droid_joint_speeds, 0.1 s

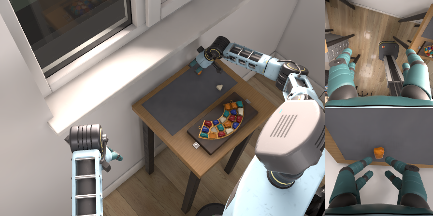R joints 23 54 -28 72 -124 55 98, 547 -484 40, 41 -5 -91, 11 99 0, 27, tips 19 -22 131, 19 21 131, -19 22 131, -19 -22 131. L joints 124 50 -105 101 -67 97 -41, 457 219 390, 0 0 -100, 0 -100 0, 112, tips 19 66 131, 19 -66 131, -19 -66 131, -19 66 131. Torso joints 795. Base. Camera 131 406 1366, 27 -41 -87, -81 -58 2

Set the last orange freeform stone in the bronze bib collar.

[0.03, -0.13, -0.05, -0.21, -0.04, -0.12, -0.09, 0.76, 0.000, 0.000, 0.000, 0.000, 0.000, 0.000, 0.000, 0.000, 0.000, 0.000, 0.000, 0.000, 0.00, 0.00, 0.00, 0.00, 0.00, 0.00, 0.00, 0.00, 0.000, 0.000, 0.000, 0.000, 0.000, 0.000, 0.000, 0.000, 0.000, 0.000, 0.000, 0.000, 0.000, 0.000, 0.000, 0.00]
